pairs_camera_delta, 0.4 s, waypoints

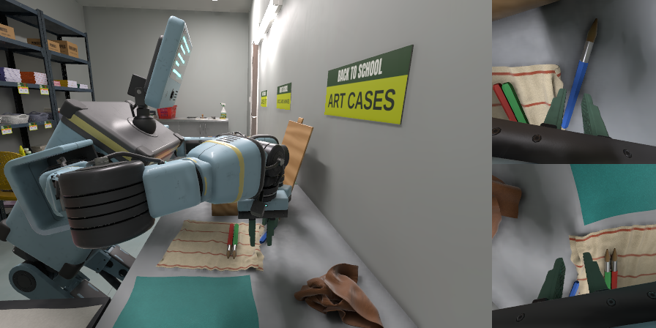R 36 183 616, -1 94 34, -100 2 -7, 29. L 76 181 799, -3 98 21, 92 11 -38, 24. Base. Camera 398, 2 -97 -23

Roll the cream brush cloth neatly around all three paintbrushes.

R: position x=+0 y=+0 z=+0 | L: position x=-1 y=+21 z=+4 rotation rx=+0.0 ry=-0.1 rz=-0.2 | base forward=+0 left=+0 turn_left=+0.0
